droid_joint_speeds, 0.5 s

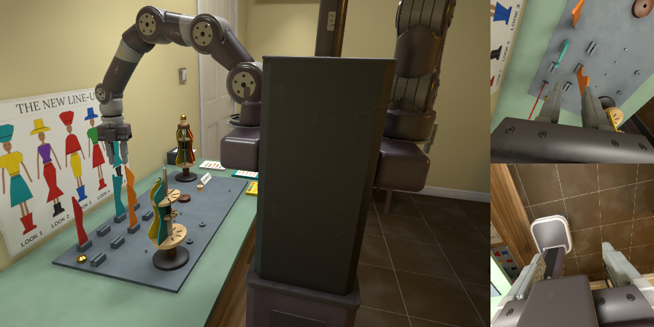R joints 21 -3 42 117 0 24 -21, 304 -278 350, 0 0 -100, 0 -100 0, 94. L joints 87 44 26 72 -1 39 114, 85 651 269, -1 -2 -100, 34 -94 1, 32. Torso joints 885. Base. Camera -712 -6 621, 90 24 -35, 26 -96 2

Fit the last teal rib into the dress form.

[0.00, 0.00, 0.00, 0.00, 0.00, 0.00, -0.01, 0.00, -0.08, 0.46, -0.19, -0.45, 0.01, 0.18, -0.50, 0.66, 0.000, 0.000, 0.000, 0.000]
